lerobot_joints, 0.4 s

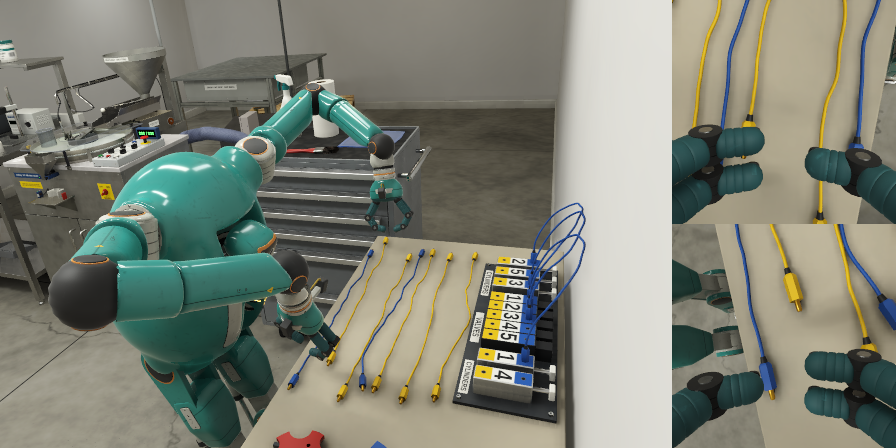R joints 102 80 -95 126 112 -56 69, 351 -162 95, -11 35 -93, 97 -17 -18, 23, tips 0 -20 129, 12 20 130, -12 19 130. L joints 80 108 -81 125 107 -55 36, 365 352 91, 14 -26 -95, -99 -13 -11, 23, tips 0 21 129, 12 -19 131, -12 -20 130. Torso joints 468. Base. Camera 762 -878 737, -37 82 -43, 92 37 -10
{"right_j1.pos": 101.9, "right_j2.pos": 80.1, "right_j3.pos": -94.5, "right_j4.pos": 126.0, "right_j5.pos": 111.9, "right_j6.pos": -56.3, "right_j7.pos": 69.1, "right_grip.pos": 18, "right_thumb_x.pos": 0.0, "right_thumb_y.pos": -20.3, "right_thumb_z.pos": 129.4, "right_index_x.pos": 11.5, "right_index_y.pos": 19.7, "right_index_z.pos": 130.1, "right_middle_x.pos": -11.5, "right_middle_y.pos": 19.1, "right_middle_z.pos": 130.4, "left_j1.pos": 80.4, "left_j2.pos": 108.5, "left_j3.pos": -81.2, "left_j4.pos": 124.8, "left_j5.pos": 107.3, "left_j6.pos": -54.8, "left_j7.pos": 35.8, "left_grip.pos": 18, "left_thumb_x.pos": 0.0, "left_thumb_y.pos": 20.6, "left_thumb_z.pos": 129.3, "left_index_x.pos": 11.5, "left_index_y.pos": -19.1, "left_index_z.pos": 130.9, "left_middle_x.pos": -11.5, "left_middle_y.pos": -19.6, "left_middle_z.pos": 130.4, "t1.pos": 467.8, "forward.pos": 0.0, "left.pos": 0.0, "turn_left.pos": 0.0}

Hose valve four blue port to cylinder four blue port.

{"right_j1.pos": 109.6, "right_j2.pos": 69.8, "right_j3.pos": -99.3, "right_j4.pos": 132.8, "right_j5.pos": 100.6, "right_j6.pos": -66.8, "right_j7.pos": 81.4, "right_grip.pos": 18, "right_thumb_x.pos": 0.0, "right_thumb_y.pos": -21.0, "right_thumb_z.pos": 128.9, "right_index_x.pos": 11.5, "right_index_y.pos": 20.3, "right_index_z.pos": 130.0, "right_middle_x.pos": -11.5, "right_middle_y.pos": 19.8, "right_middle_z.pos": 130.1, "left_j1.pos": 79.4, "left_j2.pos": 106.7, "left_j3.pos": -80.7, "left_j4.pos": 133.4, "left_j5.pos": 95.1, "left_j6.pos": -68.1, "left_j7.pos": 45.0, "left_grip.pos": 18, "left_thumb_x.pos": 0.0, "left_thumb_y.pos": 21.1, "left_thumb_z.pos": 129.3, "left_index_x.pos": 11.5, "left_index_y.pos": -19.0, "left_index_z.pos": 131.0, "left_middle_x.pos": -11.5, "left_middle_y.pos": -19.3, "left_middle_z.pos": 130.3, "t1.pos": 467.7, "forward.pos": 0.0, "left.pos": 0.1, "turn_left.pos": 0.0}
